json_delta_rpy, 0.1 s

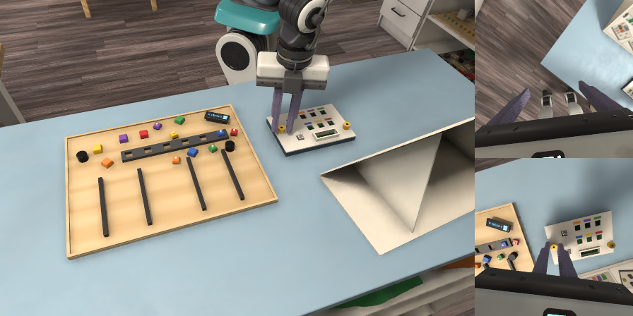R 222 -502 39, 0 0 -100, 93 36 0, 20. L 441 0 234, 0 0 -100, 0 -100 0, 128. Base. Camera 342 -1037 552, -25 60 -76, 91 41 3

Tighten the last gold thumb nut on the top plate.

{"right": {"rotation": {"roll": 0.0, "pitch": 0.0, "yaw": 11.1}}}
